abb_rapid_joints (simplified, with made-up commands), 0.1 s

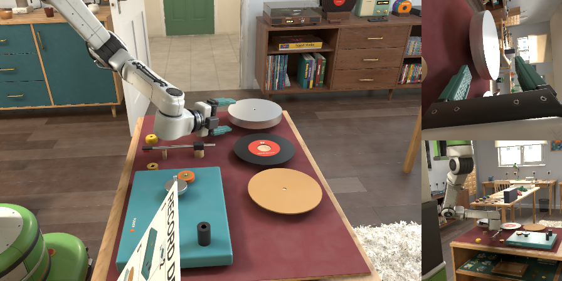R joints -68 41 121 103 44 -88 -9, 809 83 76, 80 57 -19, 16 11 98, 81. Torso joints 557. Base. Camera 717 -918 562, 3 87 -50, 100 -5 -3
MoveAbsJ [-68.5,41.1,121.5,103.4,44.5,-88.4,-8.9], v10, fine, tool0;
g_MoveTo 80.8;
Set_torso [557.3];
Set_base [0.0,0.0,0.0];

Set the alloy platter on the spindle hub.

MoveAbsJ [-68.3,41.2,121.1,102.9,44.2,-87.8,-9.0], v20, fine, tool0;
